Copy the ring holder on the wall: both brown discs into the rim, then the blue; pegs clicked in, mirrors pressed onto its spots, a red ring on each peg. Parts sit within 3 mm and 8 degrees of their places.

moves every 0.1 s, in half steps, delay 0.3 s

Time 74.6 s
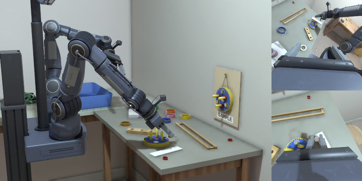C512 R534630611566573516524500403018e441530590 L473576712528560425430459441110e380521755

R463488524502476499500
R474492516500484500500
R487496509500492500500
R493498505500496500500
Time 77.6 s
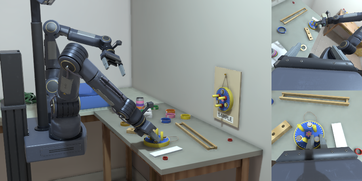C512 R522640620559573535551500414018e438541576 L473576712528560425430460441110e380521755

hold
hold
R498498501
hold
R498494501
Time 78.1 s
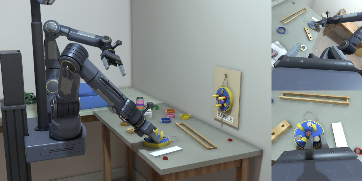C512 R522640620559573535551500414024e439541576 L473576712528560425430460441110e380521755

R497478500
R499462496500502500514
R502466482499514498500
R505482465499528498500
R505496452500536500500
R505500448500538500500
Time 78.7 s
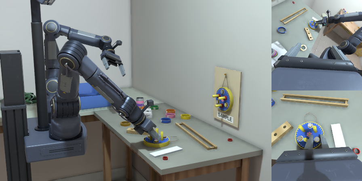C512 R522635619559573534549500413024e435536580 L473576712528560425430460441110e380521755

R505502448500538500500
R505502448500538500500
R505502448500538500500
R504502446500538500500e514488520
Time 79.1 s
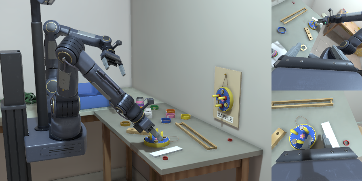C512 R523634611565573520530500404038e435534582 L473576712528560425430460441110e380521755

R505502448500538500500
R505502448499538498500
R502502447497538500500
R500502448498538501500
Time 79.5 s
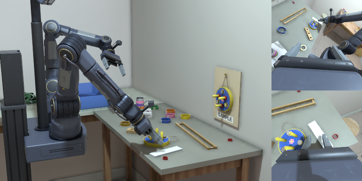C512 R525635598568573500499501400038e437532586 L473576712528560425430460441110e380520755

R499500454500536500500
R499502457500532500500
R499502467500524500500
R499500481500516500500
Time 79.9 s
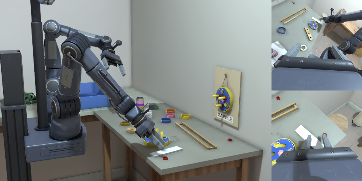C512 R526636588565573481473500404038e440532588 L473576712528560425430460441110e380520755

R498498490
R499498498
hold
hold
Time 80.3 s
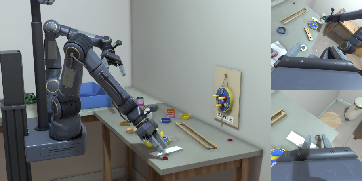C512 R526636582562573472458500409038e442532588 L473576712528560425430460441110e380520755

hold
R505510497
R511520495
R513528494
R509526496
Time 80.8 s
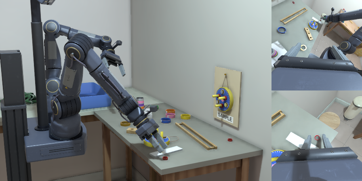C512 R526637582562573471458500409038e442532588 L473576712528560425430460441110e380520755

R505524497
R502518499
R498510501
hold
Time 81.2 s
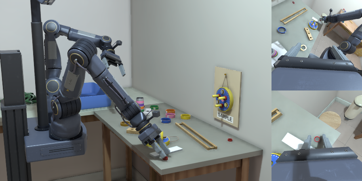C512 R529642580562573471458500409038e446537583 L473576712528560425430460441110e380520755

hold
R498498501500502500480
hold
hold
hold
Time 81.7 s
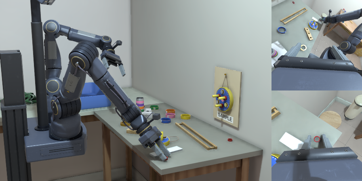C512 R529644580562573471458500409038e448539581 L473576712528560425430460441110e380520755

hold
hold
hold
R497498500499500498497
